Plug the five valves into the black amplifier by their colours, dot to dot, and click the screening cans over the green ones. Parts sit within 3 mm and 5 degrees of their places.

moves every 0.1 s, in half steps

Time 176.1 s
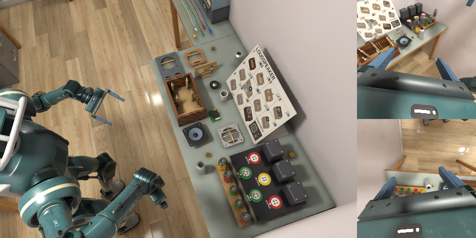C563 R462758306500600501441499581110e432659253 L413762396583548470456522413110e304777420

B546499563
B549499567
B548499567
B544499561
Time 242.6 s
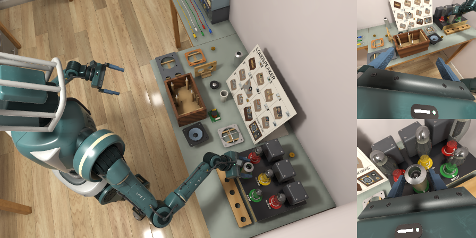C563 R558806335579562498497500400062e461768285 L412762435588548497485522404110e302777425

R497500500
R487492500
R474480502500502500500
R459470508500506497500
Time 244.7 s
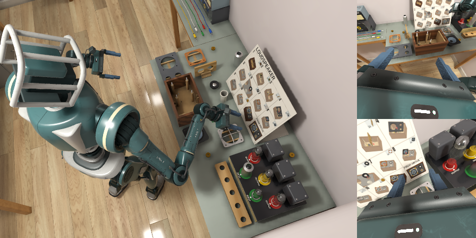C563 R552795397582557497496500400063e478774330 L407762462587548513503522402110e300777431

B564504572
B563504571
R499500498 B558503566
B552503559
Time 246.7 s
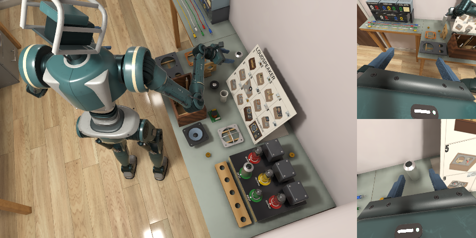C563 R551806496579557522527500404063e496774409 L386763506578548541534522409110e295777443

R523538518
R516524511
R506510505
R501504502
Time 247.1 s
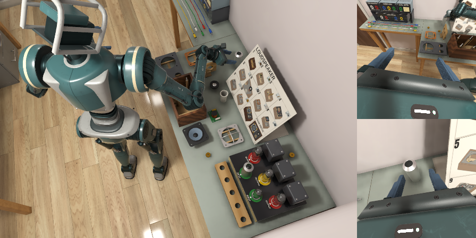C563 R554810498579557522527500404063e495775412 L386763506578548541534522409110e295777443

hold
hold
R509506508
R519514518
R532524529
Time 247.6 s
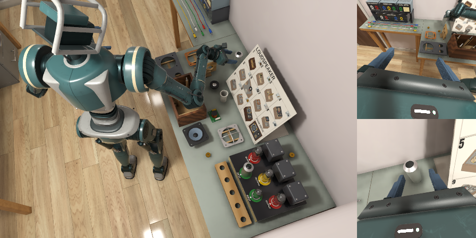C563 R556812500579557522527500404063e496775415 L386763506578548541534522409110e295777443

R540530533
R540528527
R534522519
R526514511
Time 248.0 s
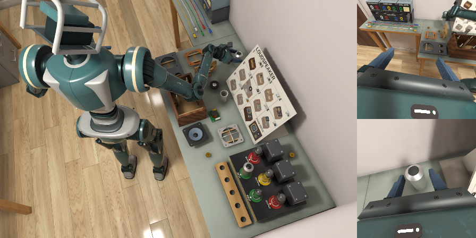C563 R564818506579558522527500404063e496773424 L386763507578548541534522409110e295777443

R518508507
R510504503
hold
hold
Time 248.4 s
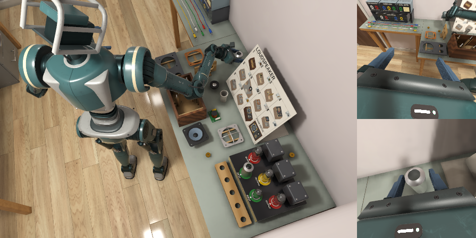C563 R566819507579558523527500404063e497773425 L386763507578548541534522409110e295777443

R500500500499500498460
hold
hold
hold
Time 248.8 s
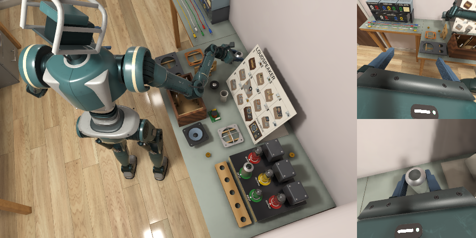C563 R566819507579557522527500404045e496773426 L386763507578548541534522409110e295777443

hold
hold
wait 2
R499488498
R499474498
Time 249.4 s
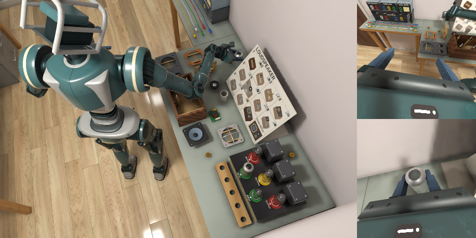C563 R566817506579557522527500404044e497773425 L386763507578548541534522409110e295777443

R499452498
R496434495
R492422483500498500500e516490468
R488418471500496500500e518490454
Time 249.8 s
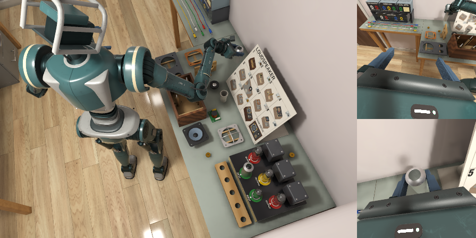C563 R565803504579557523528500404044e500771421 L386763507578548541534522409110e295777443

R480420457500492500500
R475420446500492500500
R473420440500490500500
R473420440500490500500e512476429
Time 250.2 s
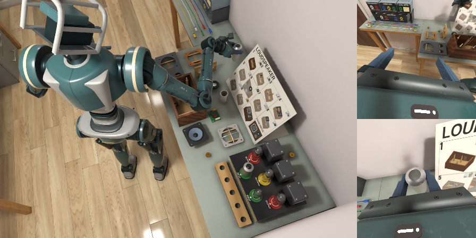C563 R560785493577557529535500406044e505766406 L386763506578548541534522409110e295777443

R475422439500490500500e505478434
R479422438498492501500e502480439
R493430438498492501500e499482441
R513440438500492500500e493486443
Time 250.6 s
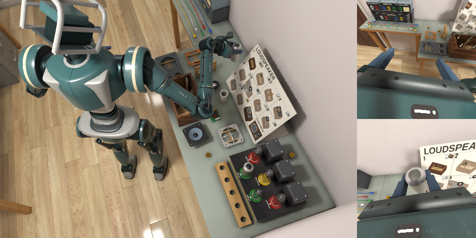C563 R557771481575558534541500409044e505762392 L386763507578548541534522409110e295777442

R536456441500492500500e489488448
R549466446500492500500e489490458
R544478459499494498500
R531488472499496498500
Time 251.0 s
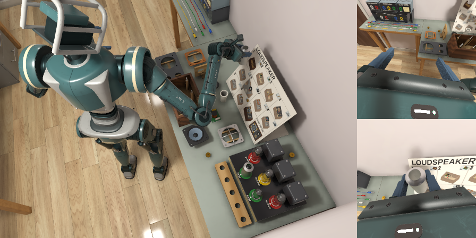C563 R566763469572557538547500412044e503760383 L386763506578548541534522409110e295777443

R516494485
hold
hold
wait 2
B499500499
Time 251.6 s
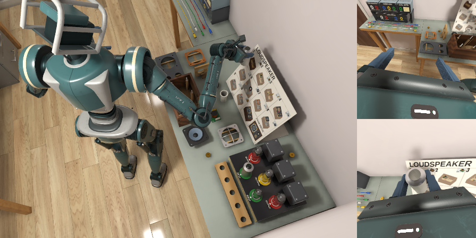C563 R567762468572557538547500412044e503759382 L386763506578548541534522409110e295777443

B493500493
B482501481
B470501467
B458502454
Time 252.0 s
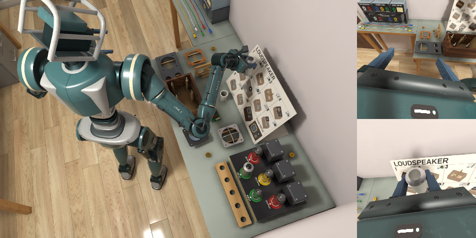C563 R569762447575557533541500409044e500759369 L391763498581548535528522406110e296777441

B448503444
B441504437
B437505432
B436506429
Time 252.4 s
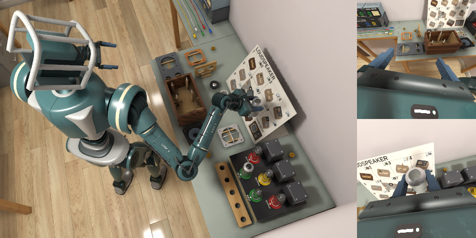C563 R568762386580557519523500403044e487759326 L404763471586548519509522403110e299777434

B437505430
B440505434
B446504441
B455503450
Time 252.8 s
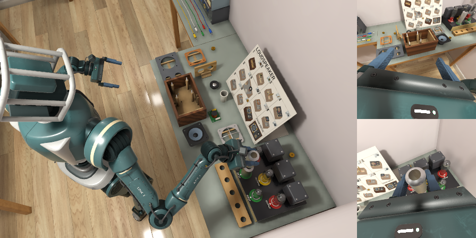C563 R557762334582557505506500400044e463759284 L409762445588548504493522403110e300777426

R501500504 B465502462
B477501475
B490500488
hold
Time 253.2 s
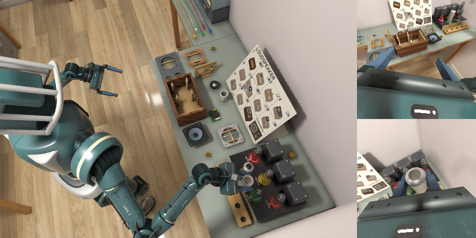C563 R549762310582557498497500400044e451759267 L411762433588548497485522404110e300777423

hold
hold
hold
hold
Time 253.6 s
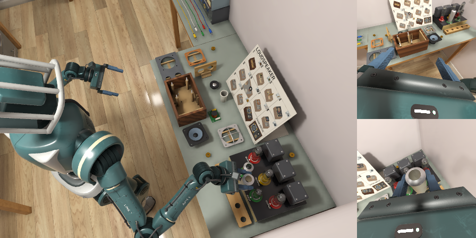C563 R549762311582557498497500400044e451759268 L411762433588548497485522404110e300777423

hold
R507508500
R517520500
R533536498
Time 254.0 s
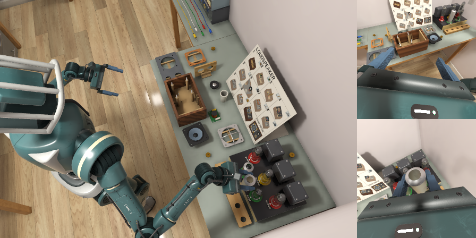C563 R552765310582557498497500400044e452759268 L411763433588548497485522404110e300777423

R543546498
R543550498
R539548498
R526536498
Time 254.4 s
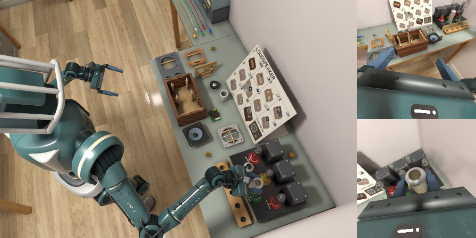C563 R561776310582557498497500400044e455760270 L411763433588548497485522404110e300777423

R514522499
hold
R500502500
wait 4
R501500502
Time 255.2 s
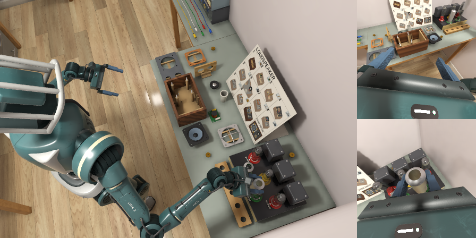C563 R562778310582557498497500400044e455760271 L411763433588548497485522404110e300777423

hold
hold
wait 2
R503502500
R506502498
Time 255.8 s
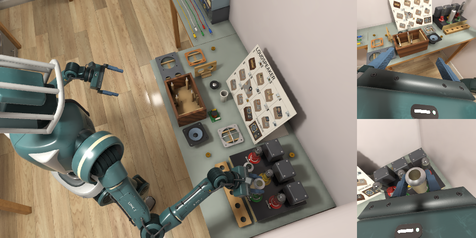C563 R562778310582557498497500400044e456760271 L411763433588548497485522404110e300777423

R508504497
R508504497
R509506498
R509506498
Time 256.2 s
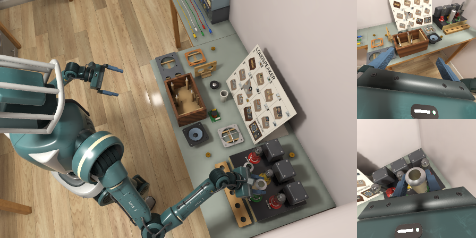C563 R564779309582557498497500400044e456760271 L411763433588548497485522404110e300777423

R509506498
R508504497
R508504497
R509504498
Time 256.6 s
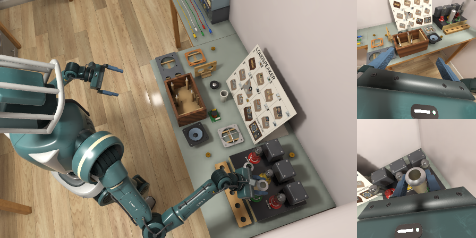C563 R566780309582557498497500400044e457759272 L411763433588548497485522404110e300777423

R509508498
R506518498e497512510
R504530499502500499500e493516510
R502546499e490518510
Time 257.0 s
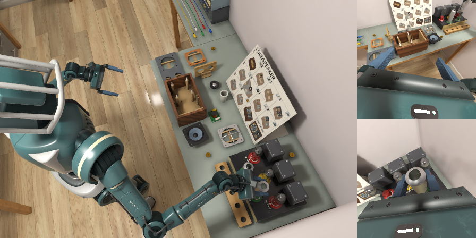C563 R567784308582557498497500400044e457761273 L411763433588548497485522404110e300777423

R500554500
R498556501
R498554501
R498542501
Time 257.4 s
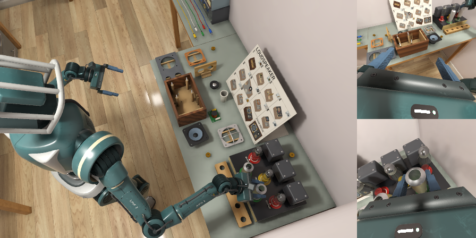C563 R567797308582557498497500400044e455765275 L411763433588548497485522404110e300777423

R500528500
R500514500
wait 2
R500500500
R500502500
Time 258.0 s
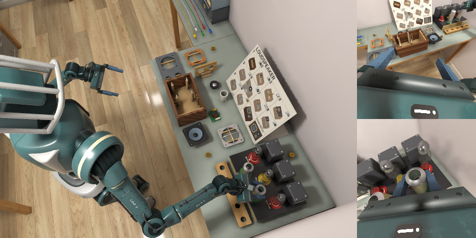C563 R567799308582557498497500400044e455766276 L411763433588548497485522404110e300777423

R500506500
R500510500
R500514500
R500516500
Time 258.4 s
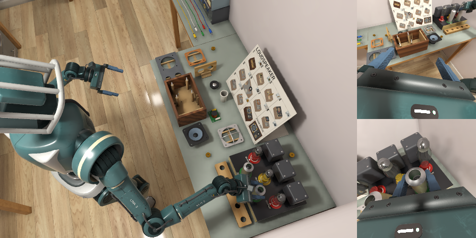C563 R567801308582557498497500400044e455766277 L411763433588548497485522404110e300777423

R500520500
R500526500
R502536499
R500546497
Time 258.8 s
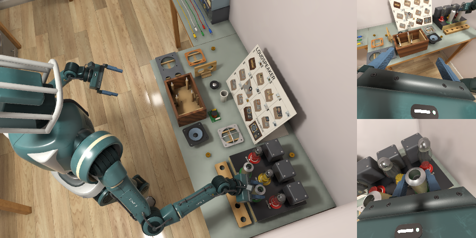C563 R567802309584555498498499400045e455767278 L410762434588547497485522404110e300777423

R500552497e494516515
R501556494
hold
hold
hold
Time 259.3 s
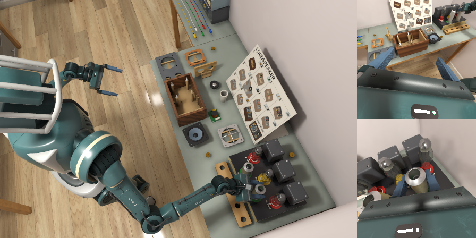C563 R567802309585553498498499400045e454769279 L410763434588547497485522404110e300777423

R497550492
R497542492
R497530492
R497516492
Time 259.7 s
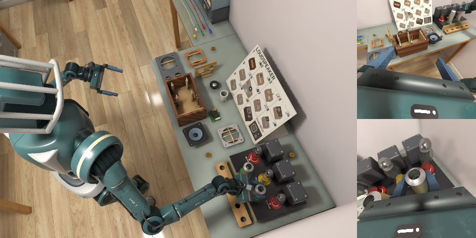C563 R568802309584554498498500400044e454768279 L411763434588548497485522404110e300777423

R495502494
R495490494
R496484498
R500482500
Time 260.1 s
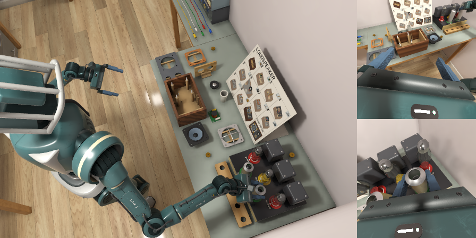C563 R567800308582557498497500400044e455766276 L411762433588548497485522404110e300777423

hold
hold
hold
R500502500
R500504500
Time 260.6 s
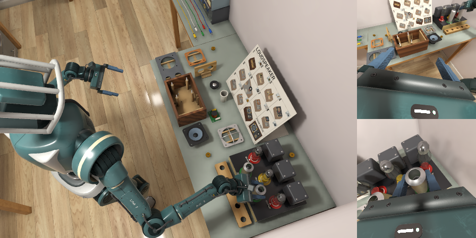C563 R567799308582557498497500400044e455765276 L411762433588548497485522404110e300777423

R500508500
R499512498
R499514498
R500518500
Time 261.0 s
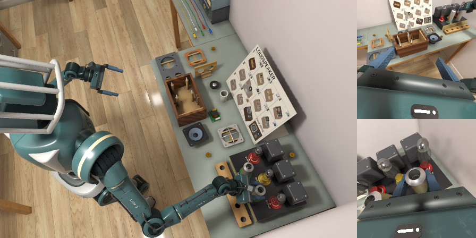C563 R567802308582557498497500400044e454766277 L411762433588548497485522404110e300777423

R501520502
R500526500e495514514
R500524500
R500532500
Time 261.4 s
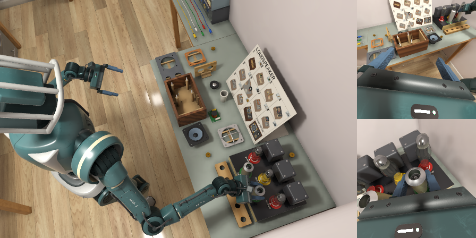C563 R567804308583556498497500400044e454768279 L411762433588547497485522404110e300777423

R500536500
R500540500
R500542500
hold
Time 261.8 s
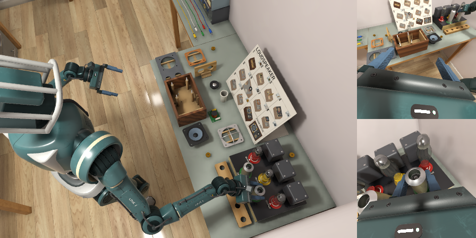C563 R567804308584555497497499400044e454769279 L410762433588547497485522404110e300777423

hold
R501540502
hold
hold
R501534502
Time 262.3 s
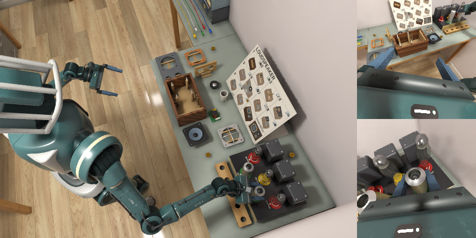C563 R567804308584554498497501400044e453769279 L410762433588547497485522404110e300777423

R500528503
R500518503
R500508503
R500502503
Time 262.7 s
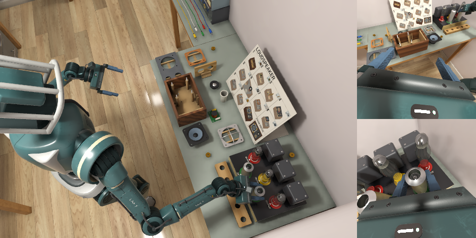C563 R567804308583556498497501400044e453768278 L411763433588548497485522404110e300777423

R500498503
R500496503
hold
hold
R500496503500500503519
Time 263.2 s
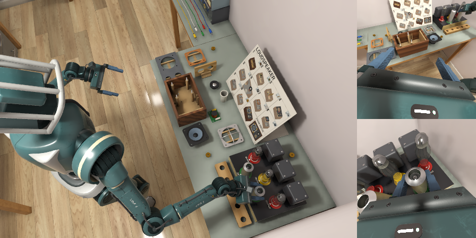C563 R567805308582557498497501400044e454768278 L411762433588548497485522404110e300777423

hold
hold
hold
R494498499
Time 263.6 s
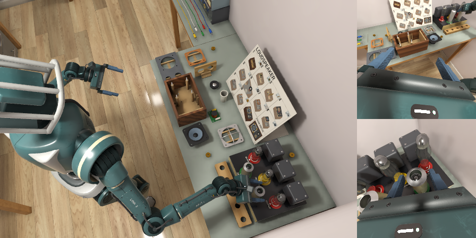C563 R567804308582557498497500400063e454767278 L411762433588548497485522404110e300777423

R484490499
R468480501
R451472502500498500500e462502476
R437460502500496500517e450498467
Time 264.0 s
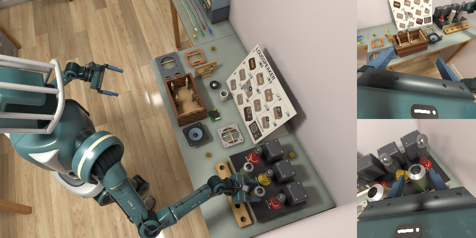C563 R562801308582557498497500400063e449767274 L411763433588548497485522404110e300777423

R425454503500492500500e444492462
R424454505500490500500
R430460503500492500500
R444468502500492500500
